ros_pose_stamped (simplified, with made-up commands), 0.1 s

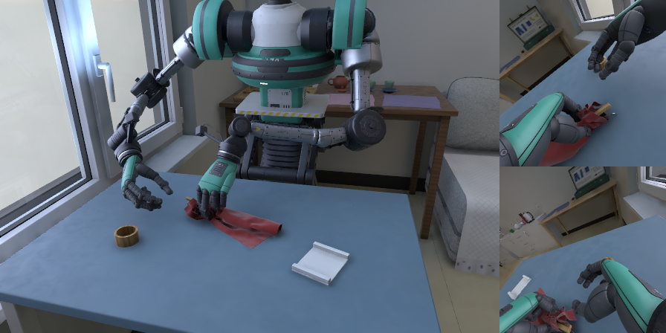R 490 -185 73, 0 87 -49, 98 -11 -18, 31, tips 15 24 124, 24 69 125, 6 70 125, -10 40 66, -22 39 60. L 443 -86 19, -3 -13 -99, -99 16 1, 2, tips 14 -37 126, 25 -54 127, 6 -53 127, -10 -43 56, -22 -41 51. Base. Camera 1180 264 478, -88 -29 -39, -30 95 -3
right_pose: {position: {x: 0.4903, y: -0.1846, z: 0.0735}, orientation: {x: -0.672, y: -0.541, z: -0.318, w: 0.393}}
right_gripper: {position: 0.0307}
right_thumb: {thumb_x: 0.0151, thumb_y: 0.0239, thumb_z: 0.1239}
right_index: {index_x: 0.0240, index_y: 0.0694, index_z: 0.1248}
right_middle: {middle_x: 0.0063, middle_y: 0.0698, middle_z: 0.1250}
right_ring: {ring_x: -0.0099, ring_y: 0.0403, ring_z: 0.0662}
right_little: {little_x: -0.0215, little_y: 0.0394, little_z: 0.0595}
left_pose: {position: {x: 0.4432, y: -0.0862, z: 0.0190}, orientation: {x: 0.645, y: -0.761, z: 0.039, w: 0.054}}
left_gripper: {position: 0.0019}
left_thumb: {thumb_x: 0.0144, thumb_y: -0.0368, thumb_z: 0.1262}
left_index: {index_x: 0.0248, index_y: -0.0541, index_z: 0.1265}
left_middle: {middle_x: 0.0064, middle_y: -0.0534, middle_z: 0.1267}
left_ring: {ring_x: -0.0101, ring_y: -0.0427, ring_z: 0.0561}
left_little: {little_x: -0.0217, little_y: -0.0414, little_z: 0.0511}
base: {forward: 0.0000, left: 0.0000, turn_left: 0.000}

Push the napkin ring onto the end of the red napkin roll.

right_pose: {position: {x: 0.4876, y: -0.1849, z: 0.0717}, orientation: {x: -0.671, y: -0.544, z: -0.321, w: 0.388}}
right_thumb: {thumb_x: 0.0152, thumb_y: 0.0247, thumb_z: 0.1239}
right_index: {index_x: 0.0239, index_y: 0.0695, index_z: 0.1248}
right_middle: {middle_x: 0.0063, middle_y: 0.0694, middle_z: 0.1250}
right_ring: {ring_x: -0.0100, ring_y: 0.0405, ring_z: 0.0657}
right_little: {little_x: -0.0211, little_y: 0.0395, little_z: 0.0587}
left_pose: {position: {x: 0.4432, y: -0.0859, z: 0.0178}, orientation: {x: 0.646, y: -0.761, z: 0.038, w: 0.054}}
left_gripper: {position: 0.0000}
left_thumb: {thumb_x: 0.0157, thumb_y: -0.0559, thumb_z: 0.1201}
left_index: {index_x: 0.0222, index_y: -0.0450, index_z: 0.1233}
left_middle: {middle_x: 0.0056, middle_y: -0.0444, middle_z: 0.1223}
left_ring: {ring_x: -0.0102, ring_y: -0.0429, ring_z: 0.0557}
left_little: {little_x: -0.0210, little_y: -0.0407, little_z: 0.0514}
base: {forward: 0.0001, left: -0.0001, turn_left: 0.000}
